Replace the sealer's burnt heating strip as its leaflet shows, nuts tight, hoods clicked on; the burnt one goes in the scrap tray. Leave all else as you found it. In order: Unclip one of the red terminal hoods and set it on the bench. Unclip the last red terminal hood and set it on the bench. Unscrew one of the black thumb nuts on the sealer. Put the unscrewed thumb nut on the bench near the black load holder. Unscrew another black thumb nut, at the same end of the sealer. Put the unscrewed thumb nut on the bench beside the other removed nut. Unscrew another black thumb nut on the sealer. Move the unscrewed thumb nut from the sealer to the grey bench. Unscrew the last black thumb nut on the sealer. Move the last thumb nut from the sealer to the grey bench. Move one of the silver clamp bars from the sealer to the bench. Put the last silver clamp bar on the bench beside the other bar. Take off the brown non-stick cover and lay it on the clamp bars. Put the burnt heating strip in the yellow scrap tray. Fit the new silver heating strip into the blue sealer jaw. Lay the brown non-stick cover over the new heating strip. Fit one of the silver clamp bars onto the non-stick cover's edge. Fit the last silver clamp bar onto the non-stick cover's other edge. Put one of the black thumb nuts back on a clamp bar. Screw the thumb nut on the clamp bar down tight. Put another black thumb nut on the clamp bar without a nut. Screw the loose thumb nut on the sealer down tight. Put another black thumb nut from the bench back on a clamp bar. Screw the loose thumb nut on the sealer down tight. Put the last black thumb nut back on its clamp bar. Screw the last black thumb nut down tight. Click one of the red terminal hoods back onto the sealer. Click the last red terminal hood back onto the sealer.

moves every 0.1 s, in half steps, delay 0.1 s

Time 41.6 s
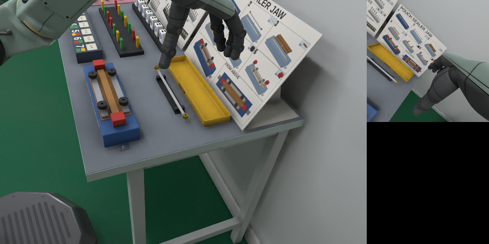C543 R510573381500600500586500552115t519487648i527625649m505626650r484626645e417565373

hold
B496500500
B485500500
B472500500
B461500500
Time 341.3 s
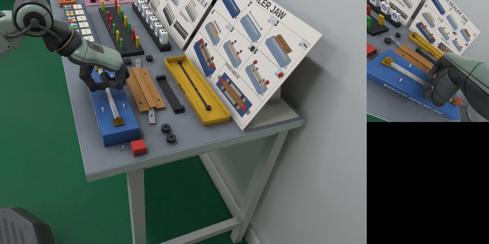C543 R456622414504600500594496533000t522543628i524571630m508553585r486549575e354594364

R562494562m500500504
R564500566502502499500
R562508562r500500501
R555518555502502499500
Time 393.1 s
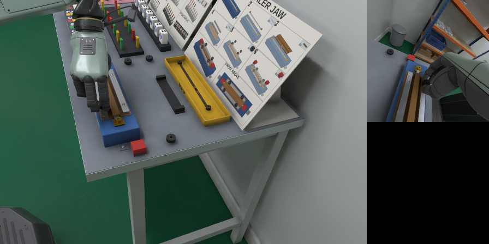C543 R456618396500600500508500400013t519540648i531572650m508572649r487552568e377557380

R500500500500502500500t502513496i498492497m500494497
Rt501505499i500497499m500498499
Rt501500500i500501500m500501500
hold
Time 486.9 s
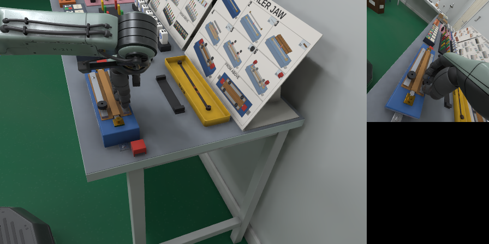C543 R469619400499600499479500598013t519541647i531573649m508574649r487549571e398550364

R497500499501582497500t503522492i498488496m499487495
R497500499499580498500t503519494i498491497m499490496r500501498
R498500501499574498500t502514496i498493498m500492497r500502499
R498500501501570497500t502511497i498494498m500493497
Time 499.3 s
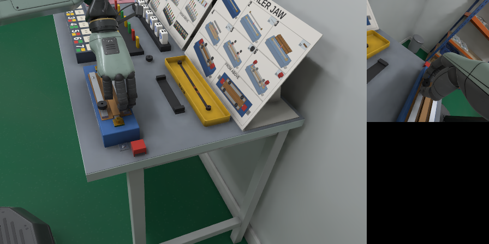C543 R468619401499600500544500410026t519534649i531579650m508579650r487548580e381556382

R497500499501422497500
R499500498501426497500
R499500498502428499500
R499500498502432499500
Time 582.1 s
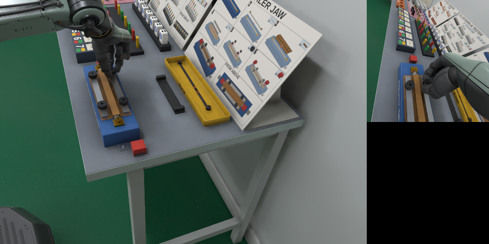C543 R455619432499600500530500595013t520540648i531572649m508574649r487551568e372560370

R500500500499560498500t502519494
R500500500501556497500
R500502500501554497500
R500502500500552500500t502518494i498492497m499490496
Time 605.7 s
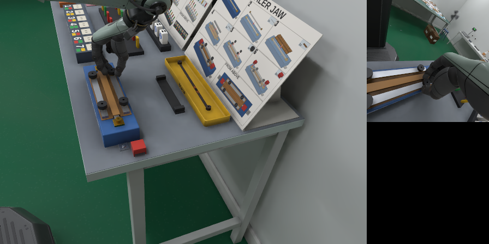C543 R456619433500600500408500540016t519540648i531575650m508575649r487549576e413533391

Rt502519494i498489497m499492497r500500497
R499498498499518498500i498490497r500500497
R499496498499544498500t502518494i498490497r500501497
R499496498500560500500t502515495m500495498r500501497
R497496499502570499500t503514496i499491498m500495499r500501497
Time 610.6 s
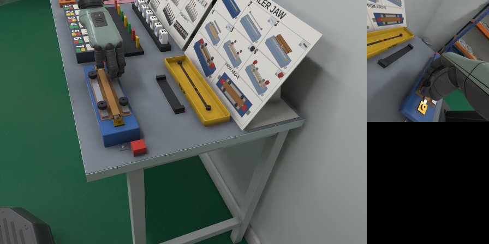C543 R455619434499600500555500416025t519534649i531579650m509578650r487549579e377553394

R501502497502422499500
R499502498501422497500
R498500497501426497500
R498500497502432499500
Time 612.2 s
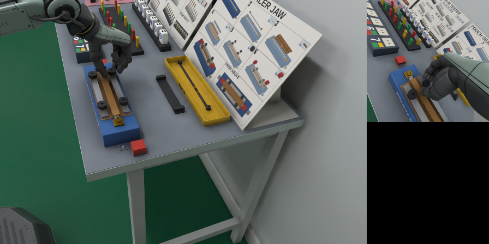C543 R455619433500600500560500580025t519534649i531579650m509578650r487549579e363562368

R502500499499436503500
R502500499499430503500
R502500499500426500500
R502500499500422500500
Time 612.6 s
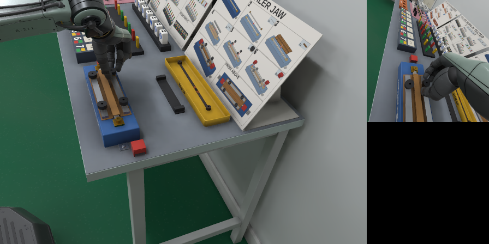C543 R455619432501600500513500599025t519534649i531579650m509578650r487549579e376559371

R502500499499420503500
R503500501498420504500
R501500502497420502500
R501498502498422501500t500501500i500499500m500499500
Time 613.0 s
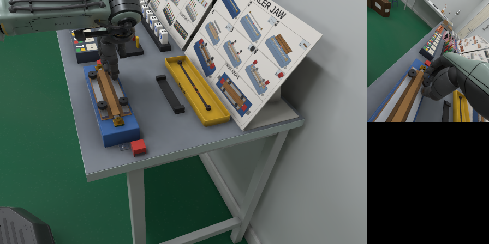C543 R456619432501600501454500589025t519534649i531579650m509578650r487549579e394550378

R500498500498428501500t500505500i500496500m500495500
R500498500498434501500i500495500
R500498500498446501500i500495500
R500498500498472501500t501505498i499498499m499498498
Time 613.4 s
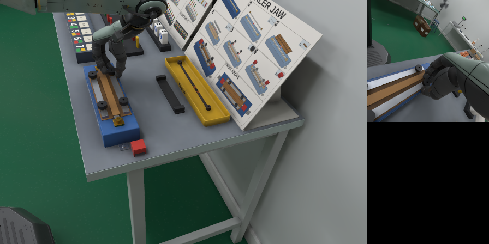C543 R456619433501600501414500551019t519538649i531576650m509575650r487549579e410537388

R499498498t501512496i499495498m499495497r500500496
R499498498497500499500
Rt501513496i499494498m500495498
Rt502520493i498490497m500491496r500500497
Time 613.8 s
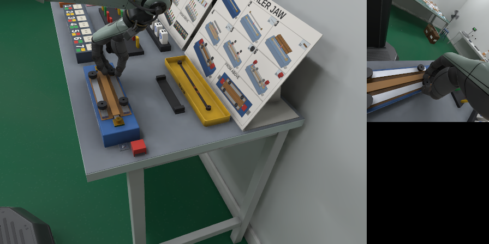C543 R456619433500600500408500540016t519540648i531575650m508574649r487549576e413533391

R499496498500510500500t503527490i498487496m500488495r500500497
R499496498500534500500t503528489i498487495m499487494r500500497
R499496498500554500500t503524491i498488496m499489495r500501497
R497496499500566500500t503518494i498491497m500491497r500501497
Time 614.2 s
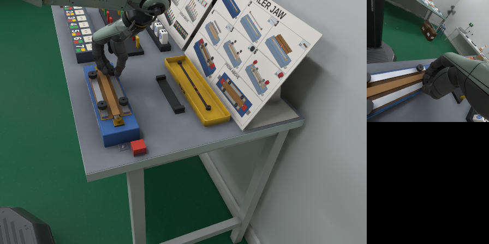C543 R456619433500600500414500550013t518541648i531574649m508574649r487549573e410537388

R497496499502574499500t504519494i498490497r500501497
R497496499502578499500t504521493m500490497r500501497
R497496499502582499500t504520493
R497498499502582499500t504518494i498492497m499492496r500501498
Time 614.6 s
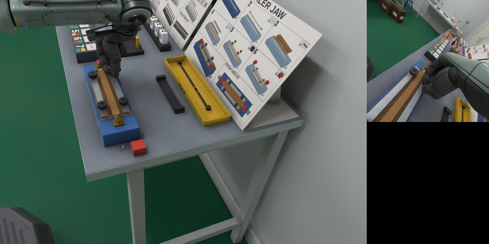C543 R456619432500600499453500588014t518541648i531574649m508573649r487550569e395550378

R498498501502580499500t504515495i499493498m500494497
R497496502502576499500t503512496i499494498
R497496502501572497500m500495498
R497498502499568498500
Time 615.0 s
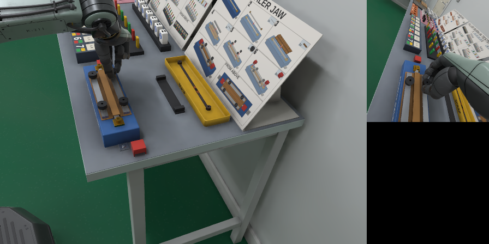C543 R455619432499600500513500599014t518540648i531574649m508573649r487551567e377559371

R498496504499564498500
R499496503501560497500t504515496i498493498m500494498
R499496503501556497500t504516495m500493497
R499496503499554498500t504517495i498492498m500492497
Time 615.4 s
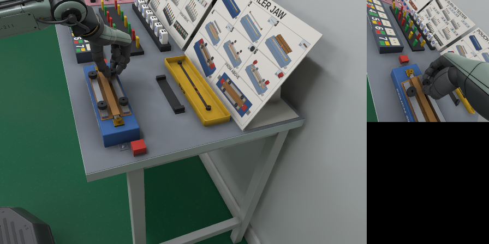C543 R455619432499600500559500581014t518540648i531574649m508573649r487551567e364562368

R499496503499552498500
R499496503501550497500t504516495m500493497
R499496503499550498500t504514496
R501496504499550498500t503513496i499493498m500494498
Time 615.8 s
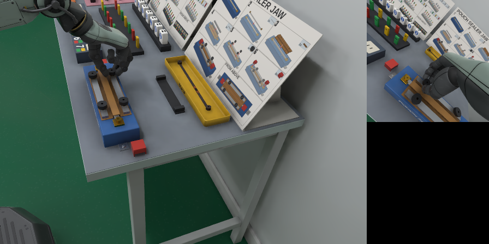C543 R455619432499600501586500550014t518540648i530574650m508573649r487551567e358563367

R502496503499552498500t503512497
R501496504499554498500t503511497i499494498m500495498
R501498504497556499500t503510497i499495498
R502498503497560499500t503509498m500496499
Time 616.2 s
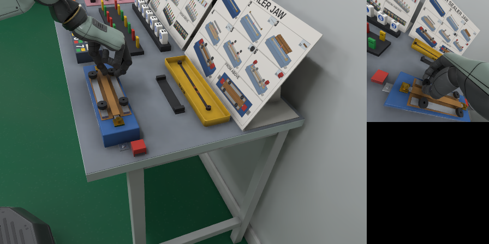C543 R455619433500600501599500512014t518540648i531574650m508573650r487551567e359563370

R502496503497564499500t503508498i499496499
R502496503498568501500t503509498
R502498503498574501500
R502498503497576499500t503508498m500497499
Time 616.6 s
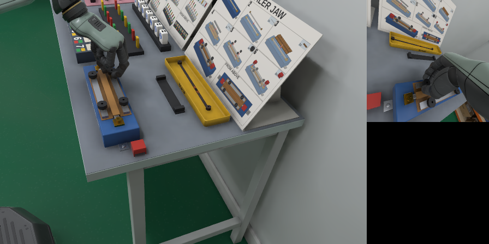C543 R455619433500600501593501463015t519539648i531574650m508573650r487551567e365561378

R503498505497578499500t502507498i499496499
R505498504498580501500t502505499i500497499m500498499r500500501
R504496502498580501500i500498499r500500502
R504496502498578501500t503504499m500498499
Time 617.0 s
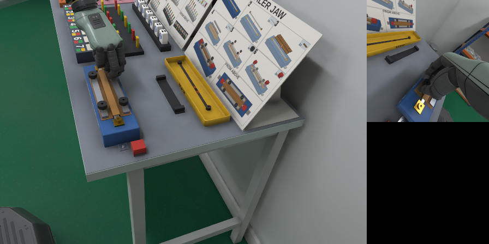C543 R455619433501600501555500417015t518539648i531574650m508574650r487551567e376554393

R504498502499574503500r500499502
R503496501499554503500t501502500i500499500m500499500r500499500
R503496501498528504500t499500500i500500501m500499500r500500499
Rt499499500i500501500m500500499
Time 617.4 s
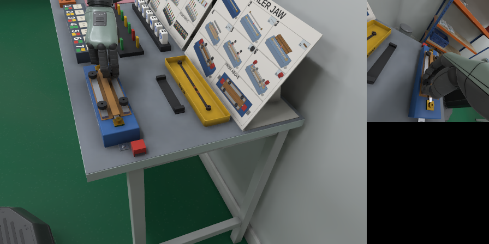C543 R455619434501600501506501400016t519539649i531575650m508575650r487550569e390544404

R500498500500502500500t500499500m500500499
R500498500500500500500t500499500i500501500m500501500
Rt500498500i500502500m500501500
Rt500496500i500504500m500504500
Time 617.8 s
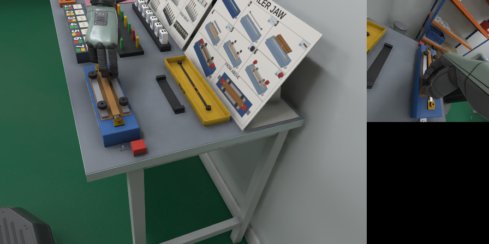C543 R455619433500600500501500400019t518538649i531576650m508576650r487551568e391542405

Ri500503500
Ri500501500
R500500500500488500500t501499500r500499505
R500500500500458500500m500499500r500499506
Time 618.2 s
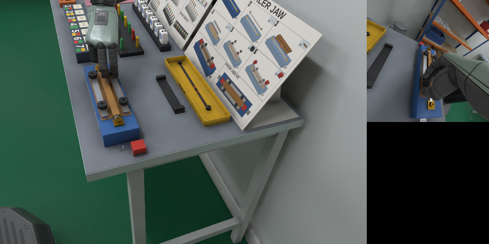C543 R456619434500600500501500400026t518534649i531579650m508579650r487551568e392542405

R497500499500434500500r500499506
R496500498500424500500r500499506
R496500498501420497500r500499505
R497502499501420497500r500499504
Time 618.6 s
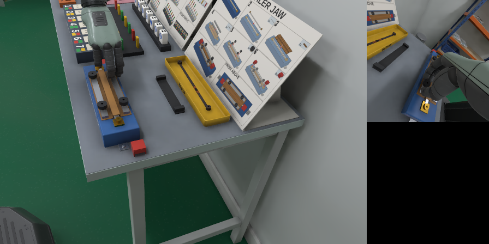C543 R455619434499600500544500410025t519534649i531578650m508579650r487549575e381551397

R499502498500420500500
R501500497502422499500
R498500497501424497500
R498500497501428497500
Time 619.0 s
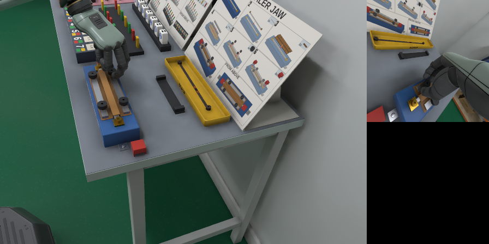C543 R455619433499600500588501452025t519534649i531578650m508579650r487548579e368559382

R499500498502432499500
R499500498502436499500
R501500497502440499500
R501500497503444501500
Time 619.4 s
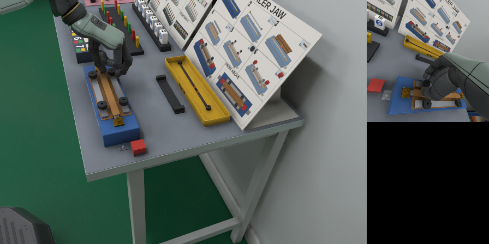C543 R455619433500600499600500503025t519534649i531578650m508579650r487548579e360563372

R502500499503448501500
R502502499502450499500
R502500499502450499500
R500500500502450499500
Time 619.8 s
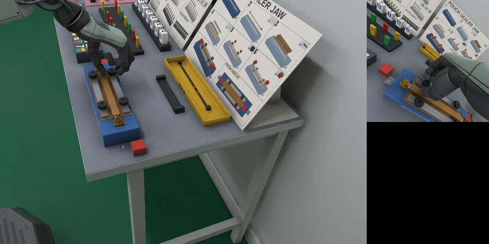C543 R455619433500600499590500544025t519534649i531578650m508579650r487548579e358563368

R502500499501450502500
R501500497501448502500
R502500499500446500500
R502500499500442500500
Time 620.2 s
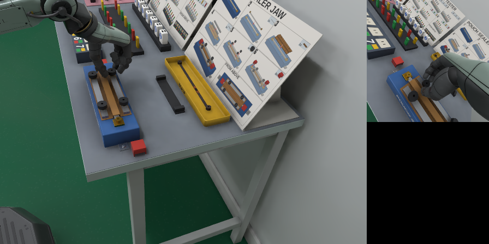C543 R455619433500600500566500575025t519534649i531578650m508579650r487548579e362563368

R502500499501440502500
R502500499499434503500
R502500499499430503500
R502500499499426503500
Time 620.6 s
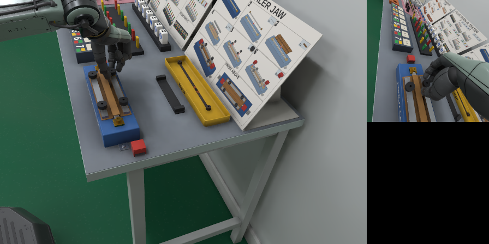C543 R455619433501600500524500597025t519534649i531578650m508579650r487548579e373560370

R502500499498422501500
R503498501498420501500
R503498501499418503500
R503498501499418503500
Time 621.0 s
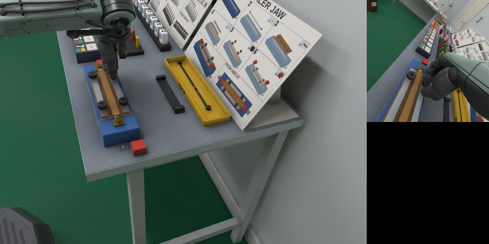C543 R456619432501600500466500594025t519534649i531578650m508579650r487548579e390553376

R500500500498422501500t501502500i500498500m501498500
R500498500498430501500t501505500i500495500m501495500
R498498501498434501500t501502500i500498500m500498500
R498498501498452501500t501510498i499496499m499496498r500500499
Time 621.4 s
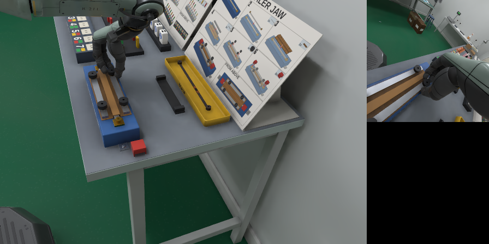C543 R456619433501600501419500558022t519536649i531577650m508577650r487548579e407540386

R500498500497480502500t502520493i498491497m499491496r500500497
Rt502527490i498488496m499488495r500500496
Rt502527489i498487495m500488495
Rt502528489i498485495m500486494r500500497
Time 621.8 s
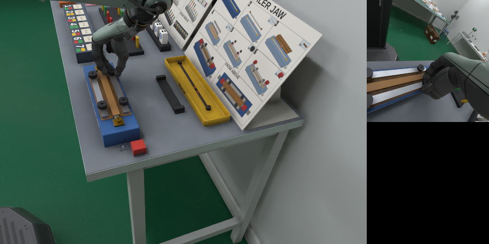C543 R456619433499600500408499540015t520540648i531575650m507574649r487549577e414532391

R497498499499516498500r500500497
R497498499499544498500t503527490r500500497
R499498498502562499500t503525491i498488496m499488495r500501497
R499500498502570499500t504522492i498490497m499490496r500501497
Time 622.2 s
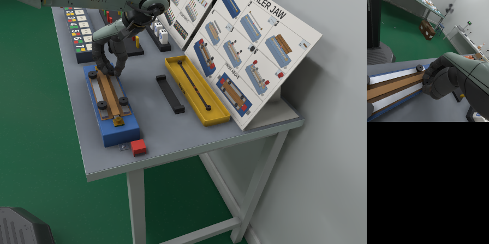C543 R456619433500600499416500554013t518541648i531573649m508573649r487549573e409538387

R497500499500576500500t504517495i498493498m500492497r500501497
R497500499500580500500t504514495i498494498m500493497r500501497
R497500499502582499500t504513496m500494498
R497500499502580499500t504512496i498495498m500495498r500501498
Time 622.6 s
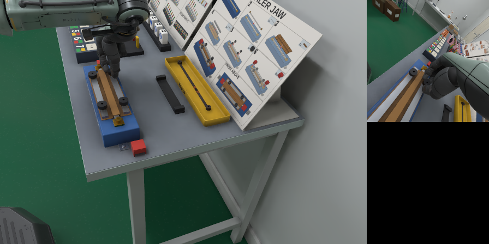C543 R456619432499600499459500591014t518540648i531573649m508574649r487550569e393551377

R498500501501578497500r499502499
R498500501501576497500t504514496i499493498m500493498
R498498501501572497500t503518495i499492498m500492497
R498500501500566500500t504520493i498490497m500491496
